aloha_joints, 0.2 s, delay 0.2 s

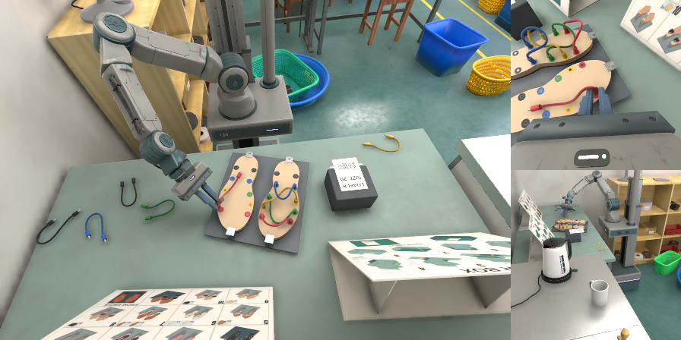R joints -99 -55 -106 119 -23 28 -56, 536 -77 868, 42 54 -73, 79 -61 0, 10. Torso joints 423. Camera 884 64 1516, -57 -2 -82, 8 99 -8
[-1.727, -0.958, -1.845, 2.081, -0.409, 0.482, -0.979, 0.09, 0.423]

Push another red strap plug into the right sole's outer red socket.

[-1.729, -0.982, -1.861, 2.092, -0.422, 0.456, -0.990, 0.00, 0.423]
